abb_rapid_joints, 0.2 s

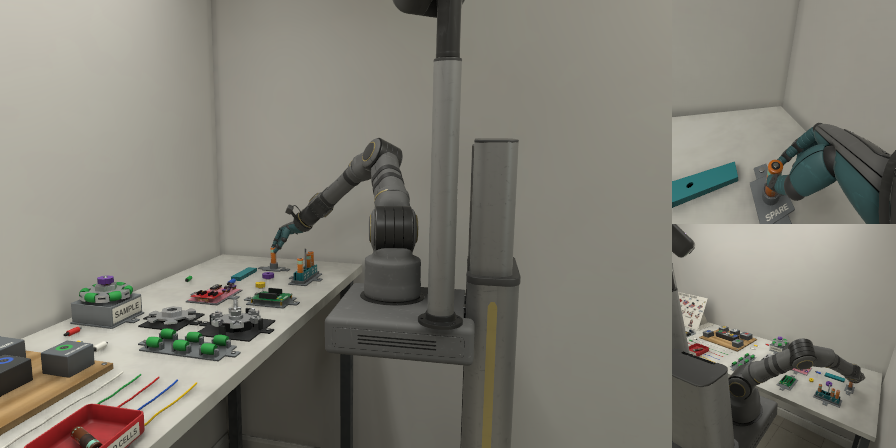R joints 79 49 35 86 29 17 -23, 491 -391 66, 46 35 -82, 60 -80 -1, 6, tips 13 26 104, 13 52 105, 6 37 58. Torso joints 492. Base. Camera -117 1267 436, 24 -96 -16, -97 -24 0
MoveAbsJ [78.8,48.9,34.9,85.6,29.4,16.9,-23.3], vmax, fine, tool0;
g_MoveTo 5.8;
Set_thumb [12.5,25.8,104.2];
Set_index [12.9,51.8,105.5];
Set_middle [5.8,36.7,58.4];
Set_torso [492.4];
Set_base [0.0,0.0,0.0];

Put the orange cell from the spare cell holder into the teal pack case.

MoveAbsJ [78.4,46.5,34.2,85.7,29.5,18.4,-21.8], vmax, fine, tool0;
g_MoveTo 0.0;
Set_thumb [13.2,33.7,102.2];
Set_index [13.8,44.8,103.5];
Set_middle [5.7,36.6,57.1];
Set_base [0.0,-0.1,0.0];
